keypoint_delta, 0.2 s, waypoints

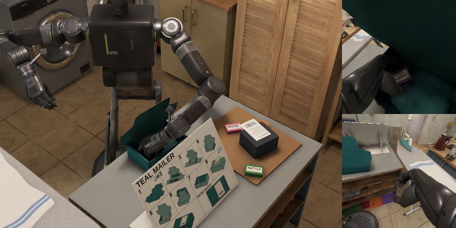R -498 1206 1458, 46 88 8, 17 1 -99, 30, tips 15 24 124, 23 70 126, 6 69 125, -10 40 66, -21 39 59. L -98 1398 1360, -4 97 25, 98 0 18, 57, tips 15 -11 124, 24 -82 125, 6 -83 125, -10 -41 66, -21 -39 60. Base. Camera 2279, -1 66 75, 100 1 0

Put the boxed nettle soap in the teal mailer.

R500500500501500496499500505t500500500i500499500m500500500l500500500 L507473496509500501489500498t500505500i500494500m500495500l500500500 B500500500
